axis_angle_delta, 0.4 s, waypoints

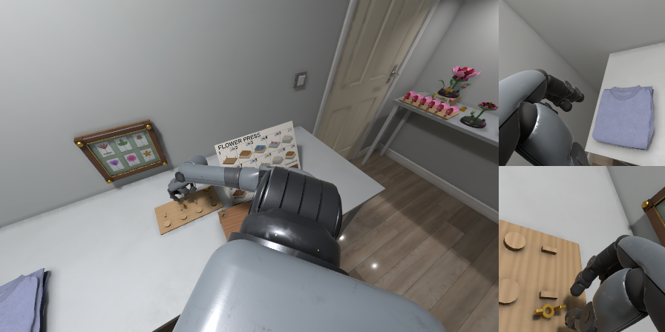R 550 -452 57, 0 -1 -100, 94 35 -1, 6, tips 17 30 124, 25 62 125, 6 43 75, -13 40 67. L 497 162 578, 0 0 -100, -100 0 0, 96, tips 17 13 122, 29 -106 123, 6 -107 125, -18 -107 121. Base. Head -70 45. Camera 78 -77 771, 25 -67 -70, -94 -35 0

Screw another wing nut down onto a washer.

right position: -0.3 0.5 -2.7; rotation: -0.01 0.04 1.00 0.5; gripper: 0.6; thumb: 0.1 0.0 -0.1; index: 0.0 0.1 0.0; middle: 0.0 0.0 0.0; ring: 0.0 0.0 0.0
left position: 0.0 0.0 0.0
base: 0.0 0.0 0.0
head: 0.1 0.0
